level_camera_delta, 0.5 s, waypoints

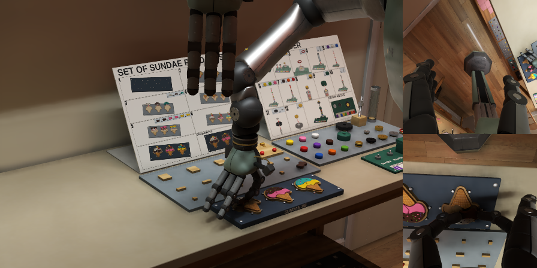R 124 733 1461, 1 100 0, -73 1 -69, 27, tips 0 -24 129, 23 97 134, 0 21 130, -23 97 133. L 24 258 935, 0 100 0, 4 0 100, 126, tips 0 76 145, 23 -74 147, 0 -74 147, -23 -74 147. Base. Camera 765, 1 36 93, 100 -4 0

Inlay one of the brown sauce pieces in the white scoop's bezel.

R500504499500498501499t500500499i500503497m500499500r500500499 L500500500500500500500 B500500500
